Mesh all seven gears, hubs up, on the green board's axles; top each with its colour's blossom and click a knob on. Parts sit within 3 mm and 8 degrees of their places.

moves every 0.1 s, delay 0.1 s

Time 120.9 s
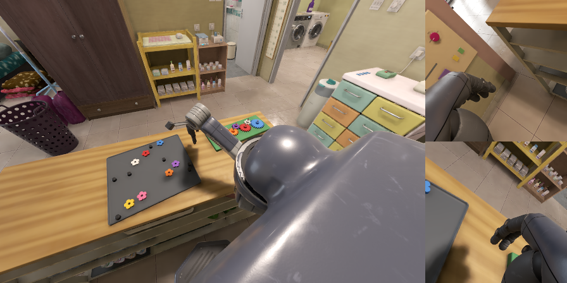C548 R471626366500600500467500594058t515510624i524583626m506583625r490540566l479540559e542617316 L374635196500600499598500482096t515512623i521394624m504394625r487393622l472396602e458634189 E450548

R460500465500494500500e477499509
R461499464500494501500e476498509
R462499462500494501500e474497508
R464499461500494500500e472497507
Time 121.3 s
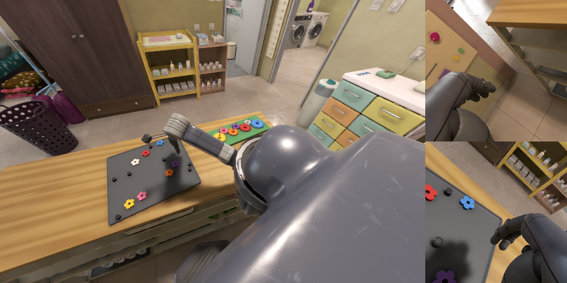C548 R453626351500600500459500591058t515510624i524583626m506583625r490540566l479540559e532617320 L374635196500600499598500482096t515512623i521394624m504394625r487393622l472396602e458634189 E450548

R465500460500494500500e470496506
R466500459499494500500e469496504
R468499458499494500500e468495502
R469499456500494501500e467495500
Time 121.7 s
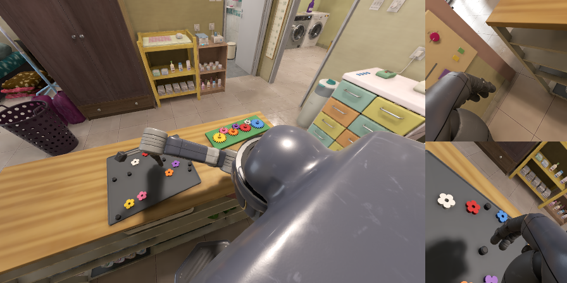C548 R437626333500600500451500587058t515510624i524583626m506583625r490540566l479540559e519615323 L375635196500600499598500482096t515512623i521394624m504394625r487393622l472396602e458634189 E450548

R470500455500494501500e466495498
R472500455500494500500e465494495
R472499455500494500500e464493493
R473501455500494500500e466493490
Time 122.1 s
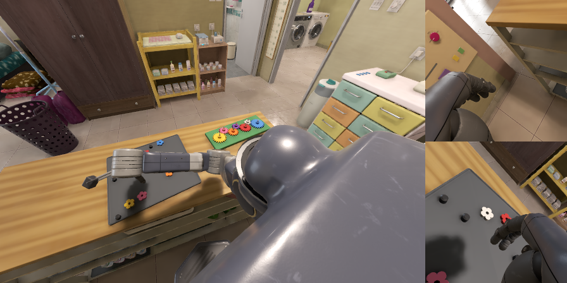C548 R424626314500600500443500582058t515510624i524583626m506583625r490540566l479540559e504613322 L375635196500600499598500482096t515512623i521394624m504394625r487393622l472396602e458634189 E450548

R474506456499494500500e469495487
R478516463499495501500e480500486
R486530476e495508487
R494533488500499501500
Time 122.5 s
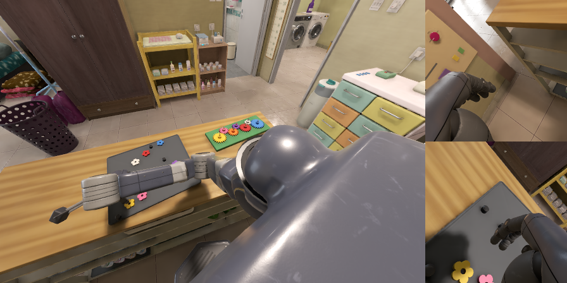C548 R414631297500600500437500577058t515510624i524583626m506583625r490540566l479540559e491611317 L375635196500600500598500482096t515512623i521394624m504394625r487393622l472396602e458634189 E450548

R499525496
R501513500
hold
R501501500
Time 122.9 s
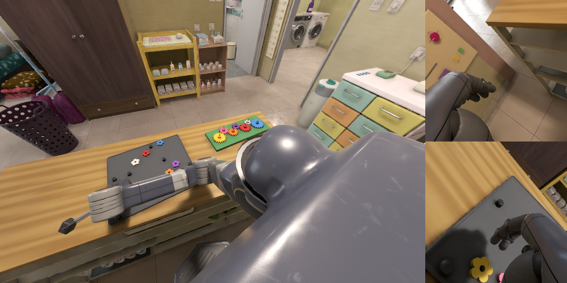C548 R412640295500600500436500577058t515510624i524583626m506583625r490540566l479540559e493614314 L375635196500600500598500482096t515512623i521394624m504394625r487393622l472396602e458634189 E450548

hold
hold
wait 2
R502500501
hold
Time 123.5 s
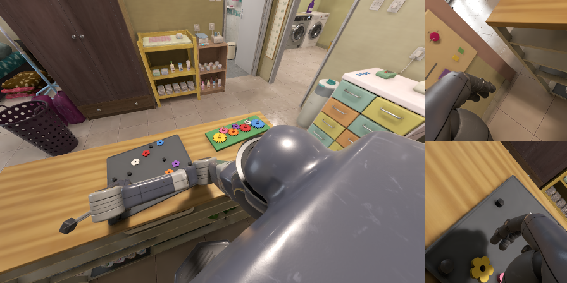C548 R412641295500600500436500577058t515510624i524583626m506583625r490540566l479540559e493615314 L375635196500600500598500482096t515512623i521394624m504394625r487393622l472396602e458634189 E450548

hold
R502499500
hold
R501501500t500505500i500496500m500496500
R501506500t500506500i500495500m500495500
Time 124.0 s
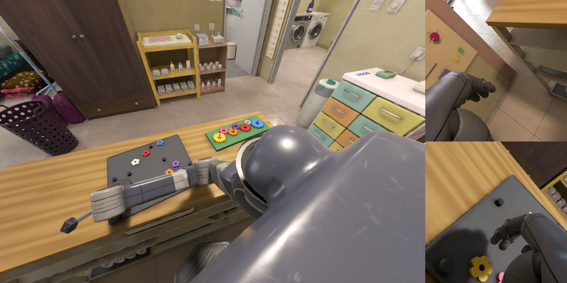C548 R413641295500600500436500577058t515510624i524583626m506583625r490540566l479540559e494615314 L375635196500600500598500482096t515512623i521394624m504394625r487393622l472396602e458634189 E450548

R501513500m500495500
R501516500t500504500i500495500m500495500
R501515500t500504500i500495500m500495500
R501509500i500494500m500495500
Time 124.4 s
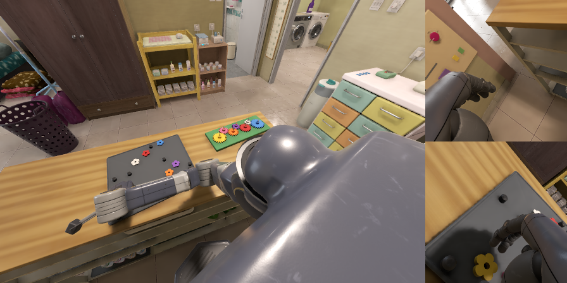C548 R413646295500600500436500577047t515516624i524578626m506577625r490540566l479540559e496617313 L375635196500600500598500482096t515512623i521394624m504394625r487393622l472396602e458634189 E450548

Rt500503500i500494500m500495500
Rt500504500i500494500m500495500
Ri500494500m500495500
Rt500504500i500494500m500495500
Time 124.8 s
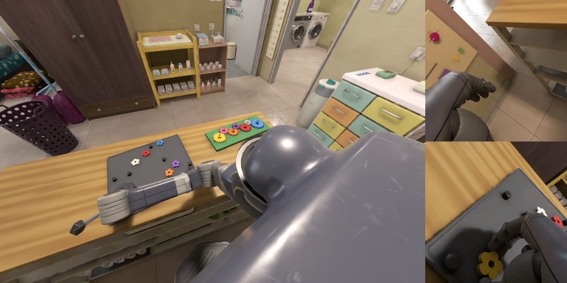C548 R413648295500600500436500577036t515520624i524570626m506571625r490540566l479540559e497618312 L375635196500600500598500482096t515512623i521394624m504394625r487393622l472396602e458634189 E450548

Rt500504500i500494500m500495500
Rt499500500i500498500m500499500
Rt500506499i499497499m500498499r500500499
Rt501512498i499495498m500496498r500500497l500500498
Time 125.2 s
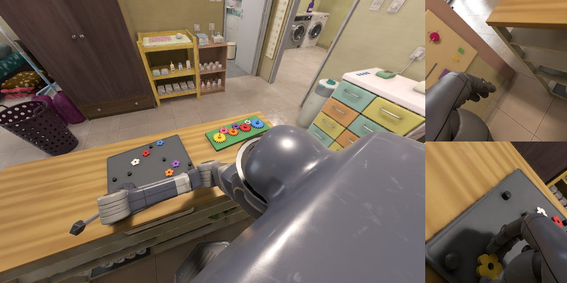C548 R413648295500600500436500577030t515521625i524566626m506567626r490540566l479540559e497618312 L375635196500600500598500482096t515512623i521394624m504394625r487393622l472396602e458634189 E450548

Rt502516496i499493497m500494497
Rt502515497i499493498r500500497l501500497
Rt501515497i499492498m500493498r500500497
R501498500r500500497l501501498
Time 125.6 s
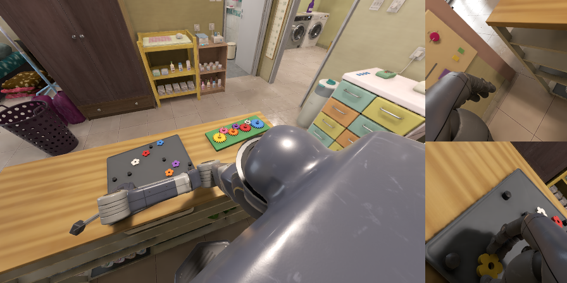C548 R413648295500600500436500577028t515523624i524565625m506567625r490540564l479540557e497618312 L375635196500600500598500482096t515512623i521394624m504394625r487393622l472396602e458634189 E450548

R501493500r500500497l500500498
R501485500r500500497l500500498e493493505
R502473502t501512497i499493498m500493498l500500498e489489508
R504462506500501500500r500501497l500501498e489487510
